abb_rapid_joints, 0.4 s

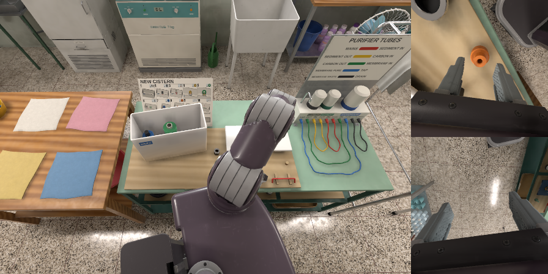R joints 27 -4 20 125 0 39 -27, 294 -307 486, 0 0 -100, 0 100 0, 94. L joints 43 65 48 89 0 -21 81, 212 330 81, 0 -1 -100, -84 -55 1, 50. Torso joints 933. Base. Head 76 60. Camera -42 66 1032, 12 49 -86, 97 -24 0
T_ROB_R: MoveAbsJ [27.0,-4.1,19.7,125.4,0.0,39.1,-27.0], vmax, fine, tool0;
T_ROB_R: g_MoveTo 94.0;
T_ROB_L: MoveAbsJ [43.1,65.0,48.0,88.7,-0.4,-21.4,80.5], vmax, fine, tool0;
T_ROB_L: g_MoveTo 49.5;
Set_torso [932.6];
Set_base [0.0,0.0,0.0];
Set_head [75.9,59.7];

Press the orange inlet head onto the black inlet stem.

T_ROB_L: MoveAbsJ [42.4,69.0,47.5,85.1,1.5,-21.4,80.0], vmax, fine, tool0;
T_ROB_L: g_MoveTo 36.5;
